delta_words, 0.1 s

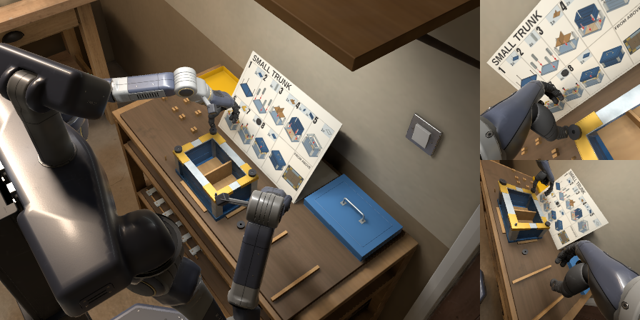R 65 1004 666, 0 100 0, 25 0 97, 34, tips 15 22 124, 23 71 126, 7 72 125, -10 40 66, -21 39 59. L -54 1081 1089, -1 100 0, -84 -1 -54, 54, tips 9 -11 124, 24 -80 126, 6 -80 125, -10 -40 66, -21 -39 60. Base. Camera 1222, 0 76 65, 100 0 0

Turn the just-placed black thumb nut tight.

R right 0 open 1t500500501r500500499l499500499 L right 8 near 10 ccw 2 close 5t507495501i500500500m500500500r500500500l500500500 B500500500
